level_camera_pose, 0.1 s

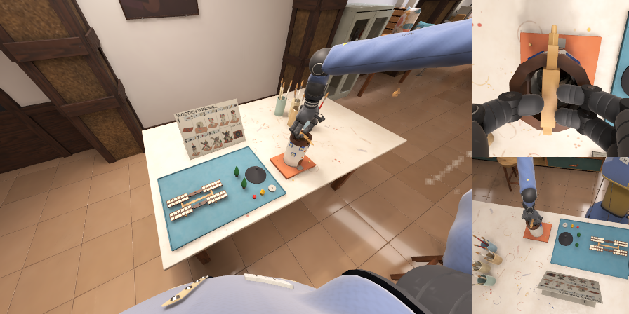R 353 541 664, 9 99 6, -89 11 -44, 12, tips 0 -19 159, 15 16 160, -15 16 160. Base. Head -3 47. Camera 777, 0 74 68, 100 0 0
R588635416509599506411511456012t500500500i500500500m500500500 B500500500 E500500

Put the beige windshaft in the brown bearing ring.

R589636416502600501411503455000t500508496i500494497m500494497 E501500
